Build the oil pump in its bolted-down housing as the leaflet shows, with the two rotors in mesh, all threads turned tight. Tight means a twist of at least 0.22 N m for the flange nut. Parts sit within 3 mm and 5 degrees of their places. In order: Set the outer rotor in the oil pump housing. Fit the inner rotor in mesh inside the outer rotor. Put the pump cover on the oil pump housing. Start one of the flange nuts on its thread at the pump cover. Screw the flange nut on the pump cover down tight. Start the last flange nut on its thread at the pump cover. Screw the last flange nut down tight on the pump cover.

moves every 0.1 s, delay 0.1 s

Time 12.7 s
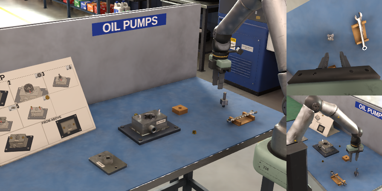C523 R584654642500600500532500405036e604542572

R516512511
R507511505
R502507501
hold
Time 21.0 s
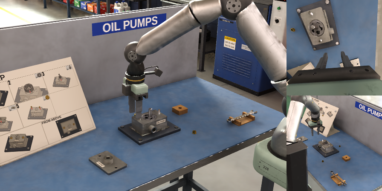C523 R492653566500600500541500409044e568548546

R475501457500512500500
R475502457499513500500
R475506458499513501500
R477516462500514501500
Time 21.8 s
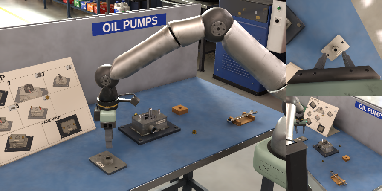C523 R472663532501600500501500400052e552561529

R499515499500504501500
R501507500
hold
hold
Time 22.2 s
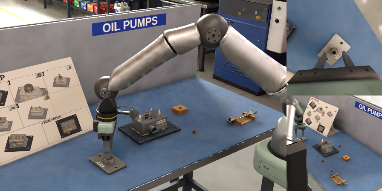C523 R472670531500600500494500400052e549565528

hold
R500503501
R499508501
R499511501
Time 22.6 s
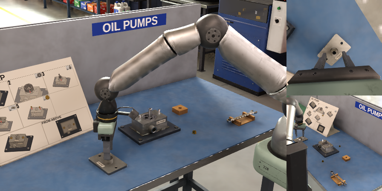C523 R472671531500600500494500400052e549565528

R500513500
R501513500
R500511500
R500506500
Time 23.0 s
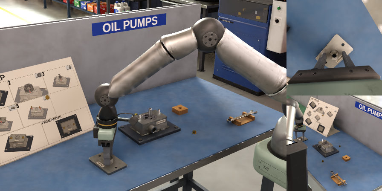C523 R472677531500600500494500400052e547567528

hold
hold
R500500500500500500460
R500500500500500500460
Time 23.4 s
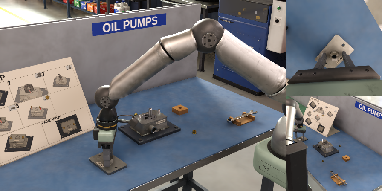C523 R472678531500600500494500400047e546568528

R500500500500500500468
hold
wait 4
R500490500
R500478500500499500500
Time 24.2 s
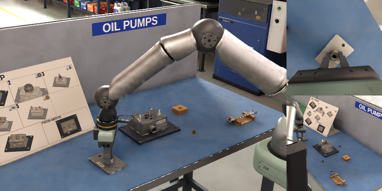C523 R472678531500600500494500400031e546568528

R500465501500492500500
R501457503500483500500
R506454510500476500500
R511457519500472500500
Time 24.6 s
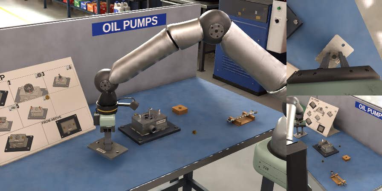C523 R472662532500600500512500401031e551562529

R517467529500472500500
R522478537500472499500
R525488541500474499500
R526496543500477500500
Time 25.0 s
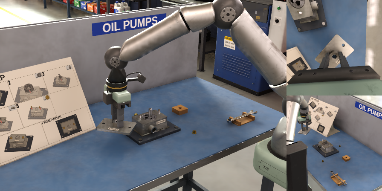C523 R480649546500600500553500415031e561553537

R526499544500478500500
R526499544500478500500
R526499544500478500500
R526499544500478500500
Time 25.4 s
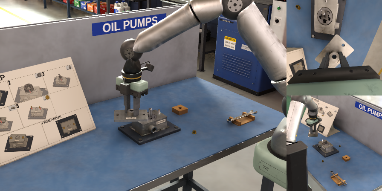C523 R492649566500600500578500438031e569548547

R526500543500478500500
R525502542501478500500
R522503537501480500500
R518504530500483500500
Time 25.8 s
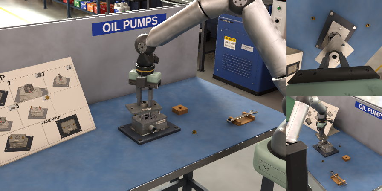C523 R504649584500600500594500467031e577546556

R511506520500487500500
R506507510500491500500
R502505503
R501501501500499500500
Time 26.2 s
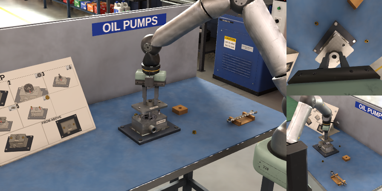C523 R508652592500600500599500484031e579546561

hold
hold
R500501499
R499504500500499500500
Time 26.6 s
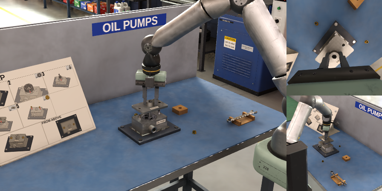C523 R508653592500600500599500484031e579546561

R500506500
R500508500
R500508500
R500508500
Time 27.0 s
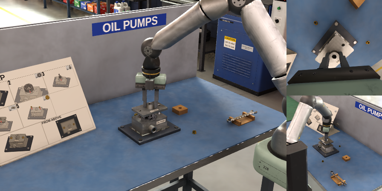C523 R508656592500600500599500485031e578547562

R500508500e499504505
R500508500
R500509500
R500508499
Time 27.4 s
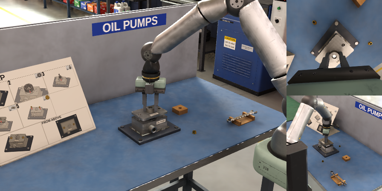C523 R508660592500600500599500485031e577549564

R500508500
R500507500
hold
R500501500
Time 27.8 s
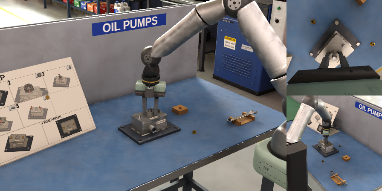C523 R508663592500600500599500485031e576550565

hold
hold
R500502500500500500515
hold
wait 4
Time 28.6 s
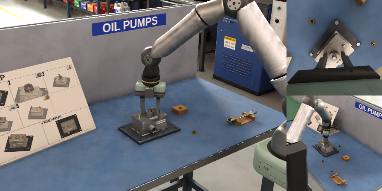C523 R508663592500600500599500485046e575551565

R500490500
R499480502500499500500
R496476510500493500500
R491479521500487500500
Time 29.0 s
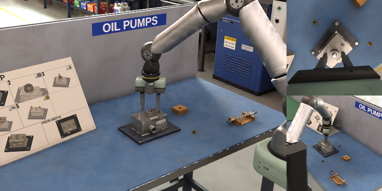C523 R508658593500600500599500487046e577549564

R485487532500483500500
R481495541500480500494
R480503544500478500500
R481510542500478500494
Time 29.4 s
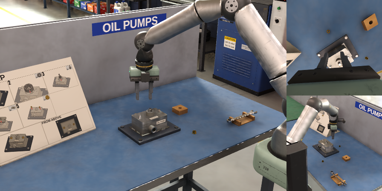C523 R501653608500600500599500515040e576554571

R484522535500477500500
R487533527500476500494
R493536517501479501500
R497532507501484501500
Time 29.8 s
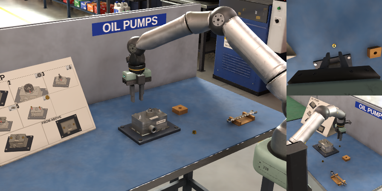C523 R495664622501600500587499548028e569569583

R499523501500489501500
R499515500500494500500
R500507500
R500502500500499500500
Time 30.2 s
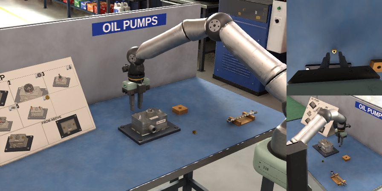C523 R494673623500600500580500561028e567575586

hold
R500500500
hold
R500503500
R500507500
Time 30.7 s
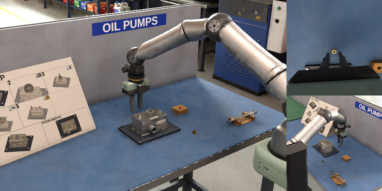C523 R494673623500600500579500561028e567576586

R500510500
R500511500
R500510500
R500509500
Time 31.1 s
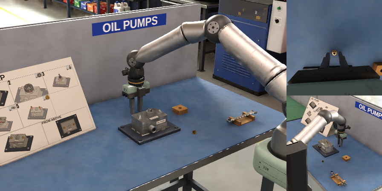C523 R494677623500600500579500561028e566577587

hold
R500502500
R500500500500500500472
hold
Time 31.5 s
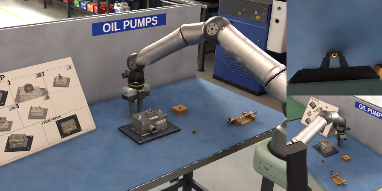C523 R494679623500600500579500561028e566579587

hold
hold
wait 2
R500490500
R500478499
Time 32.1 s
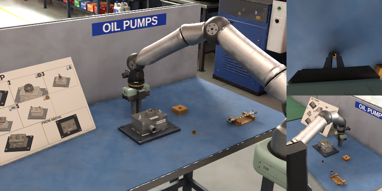C523 R494679623500600500579500561012e566579587

R500465498500494500500
R501458495500488500500
R502456485500483500500
R503460473500481500500
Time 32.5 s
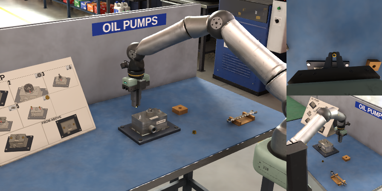C523 R494666622500600500573500568012e569572585

R503471461500481500500
R505483453500482500500
R505494450500483499500
R505501450499484499500
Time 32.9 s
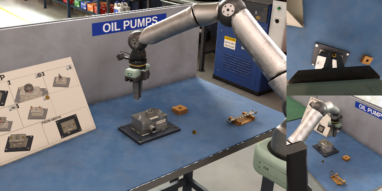C523 R496652606500600501551500586012e575559578

R504507456499486500500e507492497
R504510465500488500500e506498503
R503512480500491500500e501502505
R500512490499494500500e499504506
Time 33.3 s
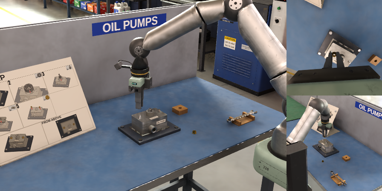C523 R498655587500600501531499595012e578555575

R500507497499497500500e499504505
hold
R500500500
hold
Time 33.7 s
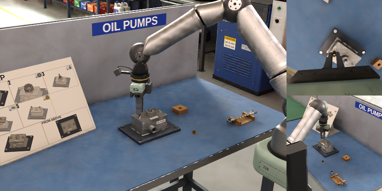C523 R498658584500600500525500597012e577556576

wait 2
R500501501
R500503501e501503505
R500505500e501505508
R501506500e501505507
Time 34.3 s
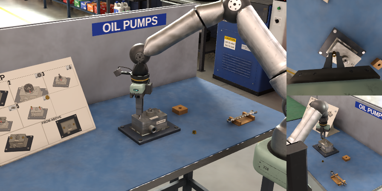C523 R498659584500600500525500597012e577557577

R501507500e500504505
R500506500500503500500
R499503500500518500500
R500502500500535500500
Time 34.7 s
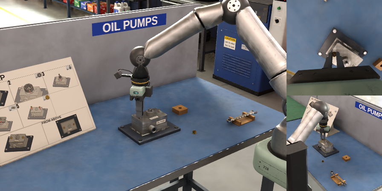C523 R498661584500600500531500595012e577559579

R500502500500548500500
R500502500500556500500
R500502500500559500500
R500501500500559499500
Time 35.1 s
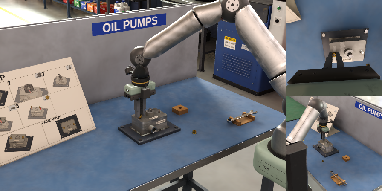C523 R498661584500600500587500549012e575556573

R500501500500558499500
R500501500500558500500
R500501500500559500500
R500501500500559499500
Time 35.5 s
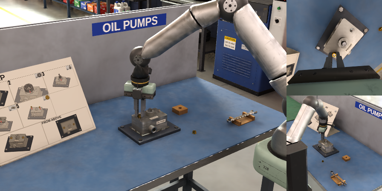C523 R498661584500600500593500462012e572553565

R500501500500558499500e494499486
R500501500500558500500
R501501500500558500500
R501501500500558500500
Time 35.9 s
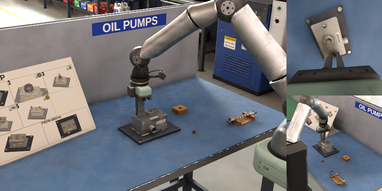C523 R498661585500600500528500404012e569553558

R501501500500558500500
R501501500500558499500
R500501500500558499500
R500501499500558500500
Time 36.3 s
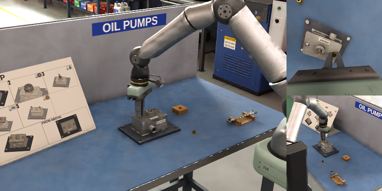C523 R498661585500600500443500418012e565552551

R500501499500558500500
R500501499500558500500
R500501499500559500500
R500501499499558500500e494503487
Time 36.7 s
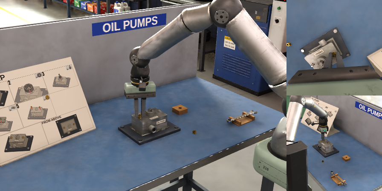C523 R498661585500600500400500493012e562553544

R500501499500558500500
R500501499500558500500
R500501499500558500500
R500501499500558500500
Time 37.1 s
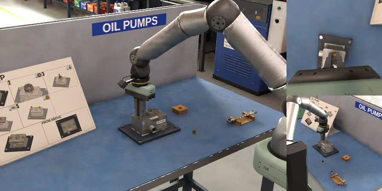C523 R498662585500600500432500573012e558555537

R500501499500558500500
R500501500500556500500
R500501500500541500500
R500500500500525500500
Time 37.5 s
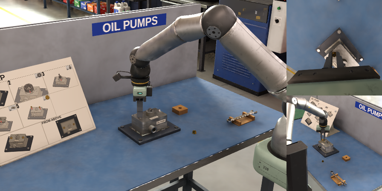C523 R498662585500600500510500600012e554558529

R500500500500512500500
hold
hold
R500500500500500500510
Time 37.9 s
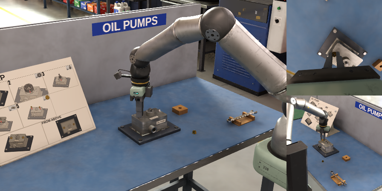C523 R498662585500600500525500597012e553560527

hold
hold
hold
R500500500500496500500
R500500500500481500500
